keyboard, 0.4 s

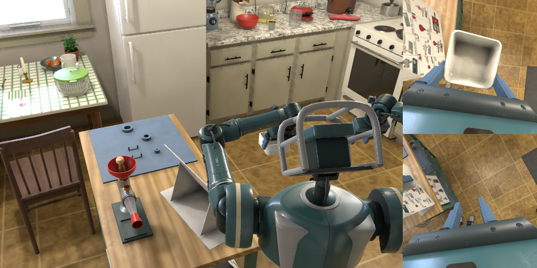R 568 784 1174, -4 91 42, 99 0 10, 40. L 295 867 1273, -12 90 41, 96 0 27, 98. Base. Camera 1248, 0 54 84, 100 0 0

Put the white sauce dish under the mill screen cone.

L> a43 r29 s40 i1 q6 l6 x10
